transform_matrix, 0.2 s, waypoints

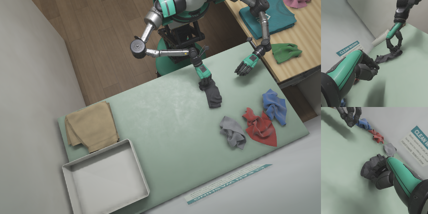R 556 -107 25, 20 6 -98, 94 27 21, 4, tips 17 43 120, 21 61 124, 4 62 124, -12 61 122, -27 62 110. L 608 87 77, 19 -53 -82, -28 78 -57, 0, tips 13 -43 122, 23 -51 126, 3 -51 125, -12 -50 122, -27 -53 109. Base. Camera 944 -578 1206, -27 10 -96, 40 92 -2
right matrix: -0.273 0.940 0.203 0.556 0.962 0.266 0.063 -0.107 0.005 0.212 -0.977 0.025; gripper: 0.004; thumb: 0.017 0.043 0.120; index: 0.021 0.061 0.124; middle: 0.004 0.062 0.124; ring: -0.012 0.061 0.122; little: -0.027 0.062 0.110
left matrix: -0.941 -0.280 0.190 0.608 -0.338 0.776 -0.533 0.087 0.002 -0.565 -0.825 0.077; gripper: 0.000; thumb: 0.013 -0.043 0.122; index: 0.023 -0.051 0.126; middle: 0.003 -0.051 0.125; ring: -0.012 -0.050 0.122; little: -0.027 -0.053 0.109
base: 0.000 0.000 0.000

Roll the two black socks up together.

right matrix: -0.272 0.952 0.138 0.559 0.962 0.269 0.044 -0.106 0.005 0.145 -0.989 0.025; gripper: 0.000; thumb: 0.019 0.062 0.111; index: 0.020 0.043 0.118; middle: 0.005 0.055 0.122; ring: -0.012 0.058 0.122; little: -0.027 0.059 0.110
left matrix: -0.941 -0.280 0.189 0.608 -0.338 0.776 -0.533 0.087 0.003 -0.565 -0.825 0.077; thumb: 0.013 -0.045 0.122; index: 0.022 -0.049 0.126; middle: 0.004 -0.051 0.126; ring: -0.012 -0.051 0.122
